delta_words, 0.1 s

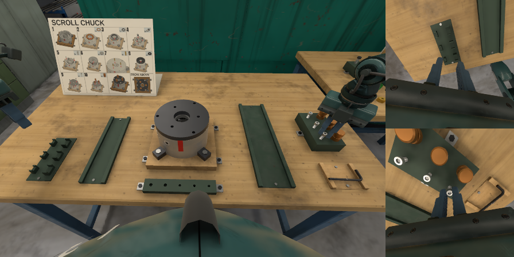R 416 402 360, 0 100 -1, 73 -1 -68, 12. L -433 303 312, 0 100 1, 86 1 -52, 29. Base. Head 2 47. Camera 1330, 0 73 68, 100 0 0

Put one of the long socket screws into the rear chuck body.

R up 19 tipaway 0 close 12 L right 0
